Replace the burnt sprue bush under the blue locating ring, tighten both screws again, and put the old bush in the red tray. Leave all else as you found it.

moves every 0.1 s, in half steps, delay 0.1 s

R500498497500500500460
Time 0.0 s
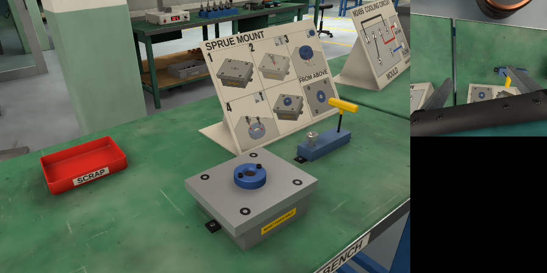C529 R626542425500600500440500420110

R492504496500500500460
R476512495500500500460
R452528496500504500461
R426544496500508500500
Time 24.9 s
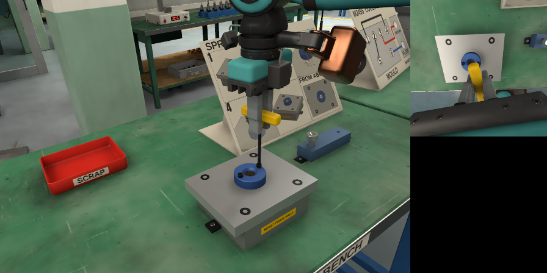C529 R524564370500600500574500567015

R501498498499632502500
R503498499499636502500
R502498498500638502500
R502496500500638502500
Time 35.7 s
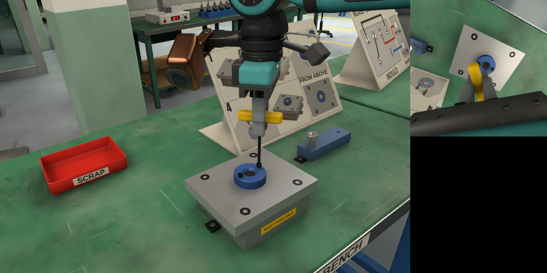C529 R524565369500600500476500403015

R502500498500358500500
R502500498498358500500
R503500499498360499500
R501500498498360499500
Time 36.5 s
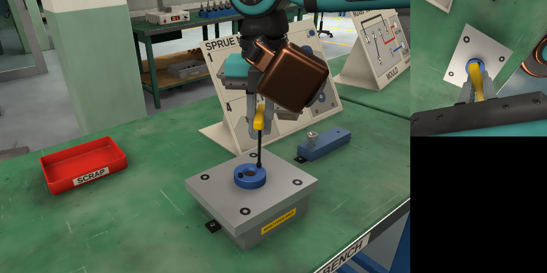C529 R524565369500600500600500492015

R502490500500482500500
R500488498500498500500
R498488496500514500500
R491490491500532500500
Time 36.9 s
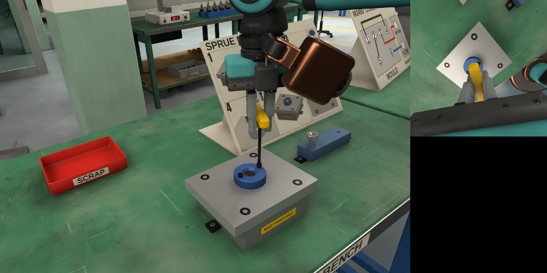C529 R524564369500600500600500506015

R475492481500542500500
R462496472500546500500
R455498467500546500500
R459498472500552502500
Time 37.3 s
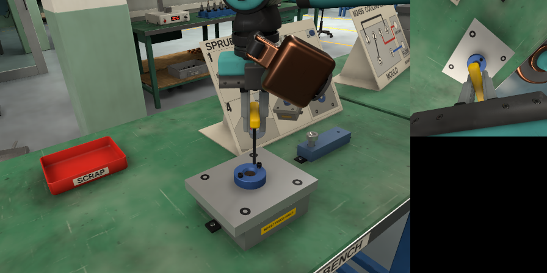C529 R520564366501600500598499482015

R475496479500574502500
R489496491501600502500
R498496496501620502500
R502498499501628502500
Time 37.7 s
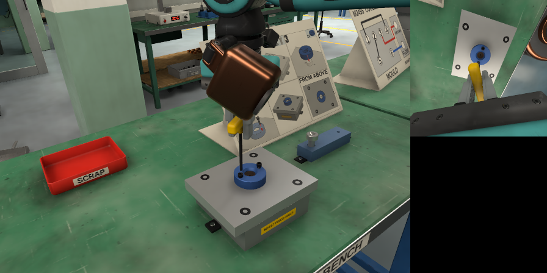C529 R515563363500600500585500447015

R501498499501632501500
R503498500499632502500
R503498499499632502500
R502498499500632502500
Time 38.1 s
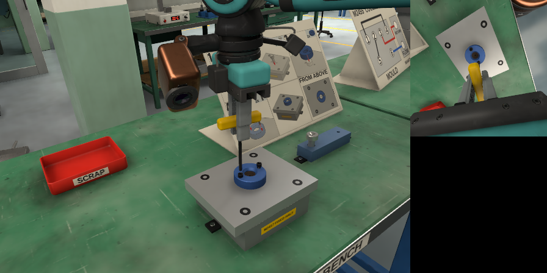C529 R515564363500600500514500401015

R502498498502632500500
R502496500502632500500
R502496499502630499500
R502496499500630500500
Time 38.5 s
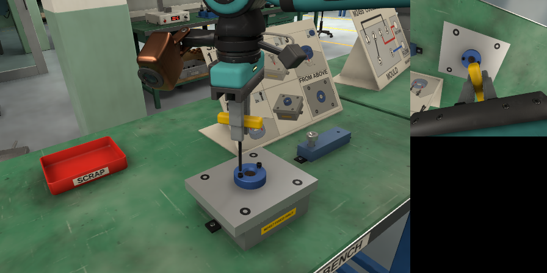C529 R515564363500600500440500420015

R501498499500630500500
R503498500500632500500
R503498499500632500500
R502498499500632500500
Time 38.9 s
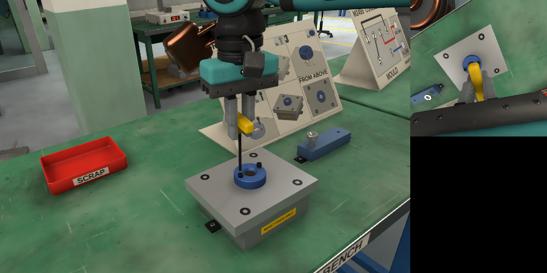C529 R515564363500600500403500475015

R502498500500632500500
R502498500502632498500
R502496499501632497500
R502496499499632498500
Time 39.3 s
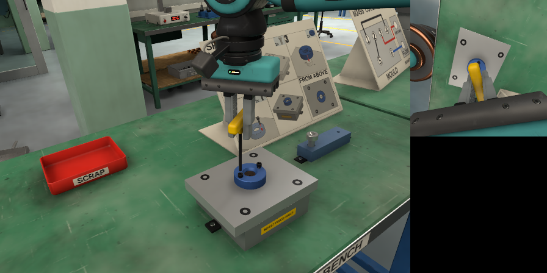C529 R515564363500600500419500559015

R501496499500630500500
R502498501500624500500
R503504499500588500500
R502508499
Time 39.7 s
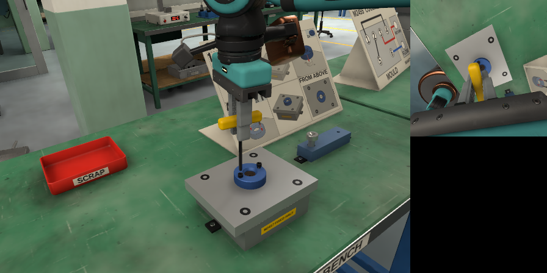C529 R515564363500600500474499596015

R502510498
R500508500
R500508500
R502508500500500500500
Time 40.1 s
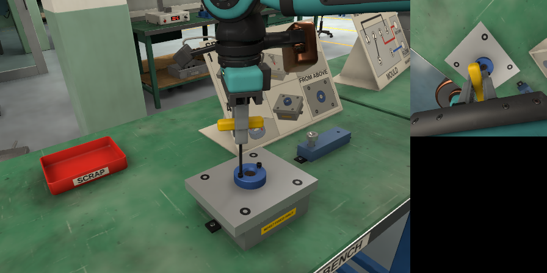C529 R515566363500600500493500600015

hold
hold
hold
R502500500500458500500
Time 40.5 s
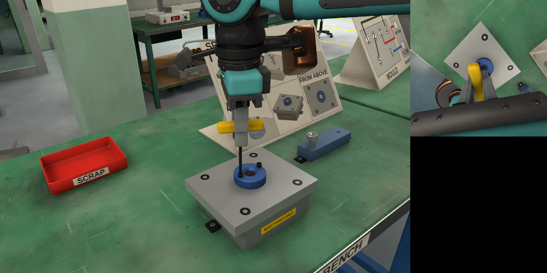C529 R515566363500600500494500600015

R502500500500414500500
R502500500500378500500
R502500499500368500500
R503500499502366501500
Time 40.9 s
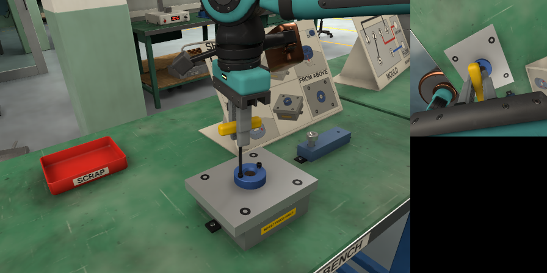C529 R515566363500600499448501585015

R503500500502366501500
R501500499501366501500
R502500499500366500500
R502500499500366500500
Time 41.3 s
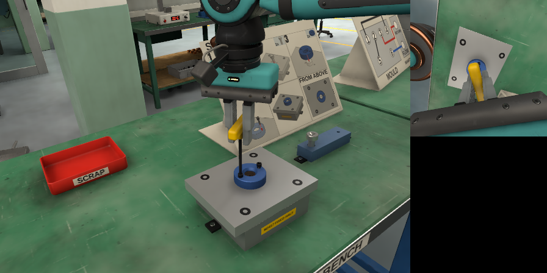C529 R515566363500600500403500523015

R502500500500366502500
R502500500500366502500
R502500501499366502500
R503500499500366500500
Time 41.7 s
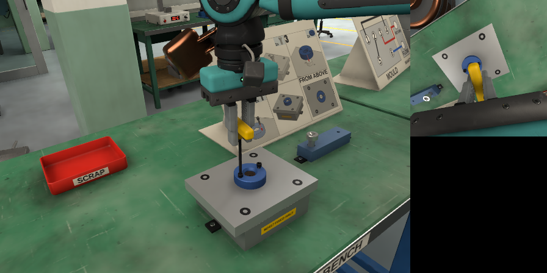C529 R515566363500600500410500456015

R503500500500366500500
R503500500500366500500
R503500501498364501500
R503500501498364501500
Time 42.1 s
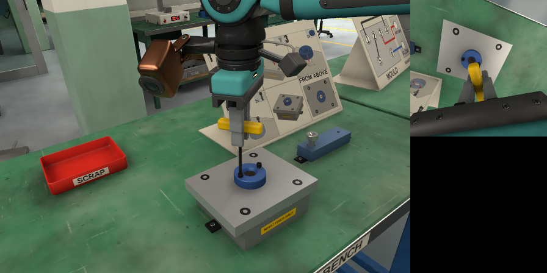C529 R515566363500600501477501403015

R502500500500366500500
R502500500500366500500
R500500500501366498500
R500500500499366497500
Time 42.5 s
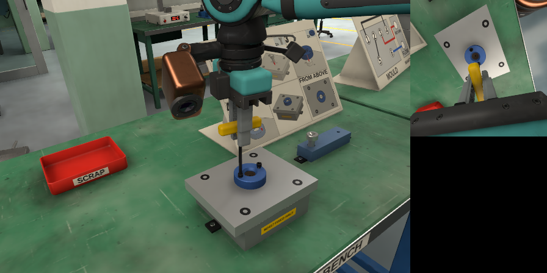C529 R515566363499600500554501416015

R500500500501366498500
R502500499500366500500
R502500499500366500500
R502500499500366500500
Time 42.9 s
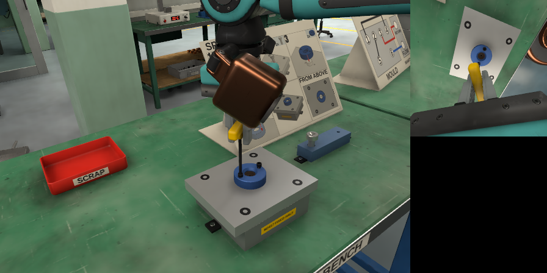C529 R515566363500600500598500478015

R502500500500366498500
R502500500500366500500
R502500499501372498500
R501496498501410498500
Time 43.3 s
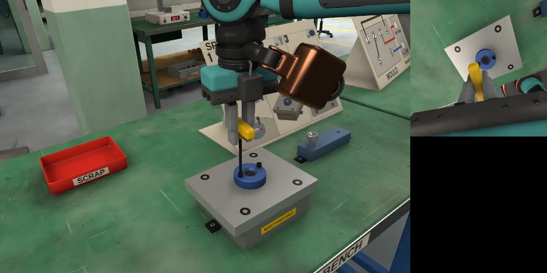C529 R515566363500600500584501554015

R501494498501452498500
R501490499
R503488500501504502500
R503486500501544502500
